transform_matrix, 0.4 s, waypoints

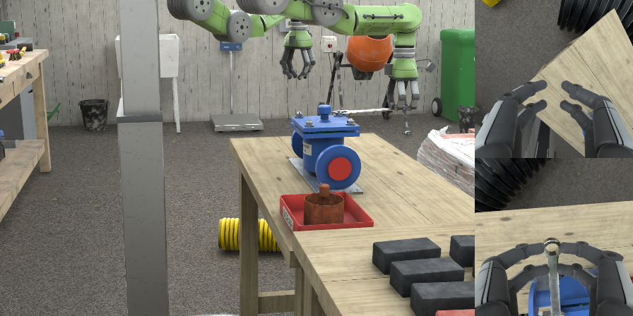R 619 14 965, 0 -6 -100, -5 -100 6, 18, tips 18 -19 130, 18 15 129, -18 11 130, -18 -15 129. L 410 420 1018, 0 0 -100, 74 -67 0, 22, tips 18 19 147, 18 -19 147, -18 -19 146, -18 19 146. Base. Camera -92 -1684 1315, 13 96 -26, 99 -14 -1
right matrix: 0.999 -0.052 -0.002 0.619 -0.053 -0.997 -0.061 0.014 0.001 0.061 -0.998 0.965; gripper: 0.018; thumb: 0.018 -0.019 0.130; index: 0.018 0.015 0.129; middle: -0.018 0.011 0.130; ring: -0.018 -0.015 0.129
left matrix: 0.672 0.741 0.000 0.410 0.741 -0.672 -0.001 0.420 -0.001 0.001 -1.000 1.018; gripper: 0.022; thumb: 0.018 0.019 0.147; index: 0.018 -0.019 0.147; middle: -0.018 -0.019 0.146; ring: -0.018 0.019 0.146
base: 0.000 0.000 0.000

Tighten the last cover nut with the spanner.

right matrix: 0.992 -0.122 -0.018 0.614 -0.123 -0.991 -0.060 -0.002 -0.011 0.061 -0.998 0.965; gripper: 0.003; thumb: 0.018 -0.002 0.120; index: 0.018 -0.009 0.112; middle: -0.019 -0.011 0.112; ring: -0.018 0.010 0.113
left matrix: 0.672 0.741 0.002 0.409 0.741 -0.672 0.000 0.420 0.001 0.002 -1.000 1.019; gripper: 0.021; thumb: 0.019 0.018 0.147; index: 0.018 -0.019 0.146; middle: -0.018 -0.019 0.147; ring: -0.018 0.019 0.147
